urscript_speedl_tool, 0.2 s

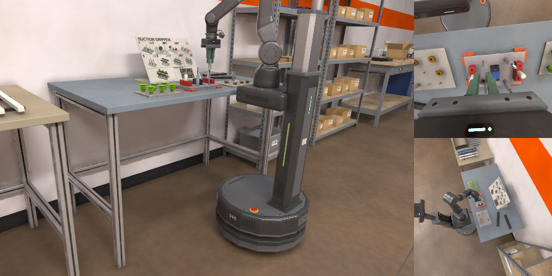R 25 148 1760, 0 100 0, -72 0 -69, 17. Base. Camera 1153, 1 33 94, 100 -5 0

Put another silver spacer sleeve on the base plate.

speedl(in_tool([0.000, 0.002, 0.067, 0.00, 0.00, 0.00]), a=5)
rq_move(255)
set_base([0.000, 0.000, 0.00])
